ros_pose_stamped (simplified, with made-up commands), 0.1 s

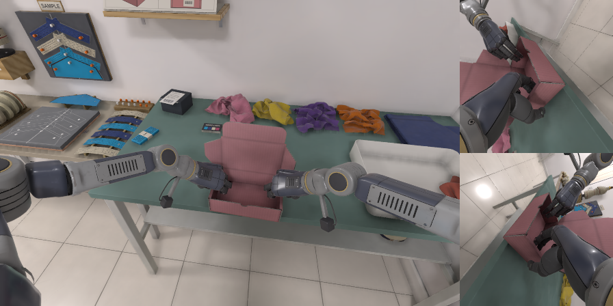R 572 -84 852, 47 -1 -88, 2 100 0, 31, tips 15 24 124, 23 70 126, 6 70 125, -10 40 66, -22 39 60. L 583 126 835, 47 -2 -88, 5 100 1, 31, tips 15 -24 124, 24 -70 125, 6 -70 125, -10 -43 75, -21 -39 59. Base. Head 8 42. Camera 117 12 1420, 73 10 -67, 14 -99 0
right_pose: {position: {x: 0.5717, y: -0.0845, z: 0.8522}, orientation: {x: 0.010, y: 0.970, z: -0.003, w: 0.245}}
right_gripper: {position: 0.0308}
right_thumb: {thumb_x: 0.0148, thumb_y: 0.0237, thumb_z: 0.1244}
right_index: {index_x: 0.0235, index_y: 0.0696, index_z: 0.1257}
right_middle: {middle_x: 0.0065, middle_y: 0.0695, middle_z: 0.1252}
right_ring: {ring_x: -0.0099, ring_y: 0.0399, ring_z: 0.0665}
right_little: {little_x: -0.0217, little_y: 0.0390, little_z: 0.0599}
left_pose: {position: {x: 0.5831, y: 0.1259, z: 0.8349}, orientation: {x: 0.026, y: 0.970, z: -0.003, w: 0.242}}
left_gripper: {position: 0.0307}
left_thumb: {thumb_x: 0.0151, thumb_y: -0.0239, thumb_z: 0.1242}
left_index: {index_x: 0.0241, index_y: -0.0696, index_z: 0.1249}
left_middle: {middle_x: 0.0060, middle_y: -0.0695, middle_z: 0.1250}
left_ring: {ring_x: -0.0103, ring_y: -0.0426, ring_z: 0.0754}
left_little: {little_x: -0.0210, little_y: -0.0392, little_z: 0.0594}
base: {forward: 0.0000, left: 0.0000, turn_left: 0.000}
head: {pan: 0.140, tilt: 0.732}

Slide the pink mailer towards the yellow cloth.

right_pose: {position: {x: 0.5713, y: -0.0840, z: 0.8507}, orientation: {x: 0.010, y: 0.970, z: -0.003, w: 0.244}}
right_gripper: {position: 0.0310}
right_thumb: {thumb_x: 0.0146, thumb_y: 0.0238, thumb_z: 0.1244}
right_index: {index_x: 0.0235, index_y: 0.0698, index_z: 0.1258}
right_middle: {middle_x: 0.0064, middle_y: 0.0697, middle_z: 0.1252}
right_ring: {ring_x: -0.0099, ring_y: 0.0400, ring_z: 0.0668}
right_little: {little_x: -0.0210, little_y: 0.0390, little_z: 0.0594}
left_pose: {position: {x: 0.5828, y: 0.1259, z: 0.8332}, orientation: {x: 0.026, y: 0.971, z: -0.002, w: 0.240}}
left_gripper: {position: 0.0310}
left_thumb: {thumb_x: 0.0153, thumb_y: -0.0238, thumb_z: 0.1236}
left_index: {index_x: 0.0236, index_y: -0.0693, index_z: 0.1250}
left_middle: {middle_x: 0.0057, middle_y: -0.0695, middle_z: 0.1250}
left_ring: {ring_x: -0.0103, ring_y: -0.0408, ring_z: 0.0696}
left_little: {little_x: -0.0215, little_y: -0.0393, little_z: 0.0597}
base: {forward: -0.0002, left: 0.0001, turn_left: 0.000}
head: {pan: 0.139, tilt: 0.731}
